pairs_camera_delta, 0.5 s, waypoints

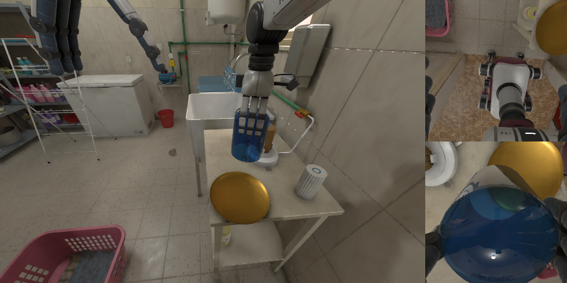R 121 -62 439, 1 82 58, -29 55 -78, 96, tips 0 -56 145, 23 53 147, 0 58 146, -23 53 147. L -170 -135 239, 0 81 58, 100 -5 7, 126, tips 0 76 145, 23 -74 147, 0 -74 147, -23 -74 147. Camera 1277, 0 -81 -58

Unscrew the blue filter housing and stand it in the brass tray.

R: position x=-54 y=+102 z=-2 rotation rx=+0.2 ry=-0.8 rz=+0.5 grip=-15 thumb thumb_x=+0 thumb_y=+31 thumb_z=-2 index index_x=+0 index_y=-17 index_z=+0 middle middle_x=+0 middle_y=-23 middle_z=+0 ring ring_x=+0 ring_y=-14 ring_z=+0 | L: position x=+1 y=+0 z=+0 rotation rx=+0.0 ry=+0.0 rz=+0.0
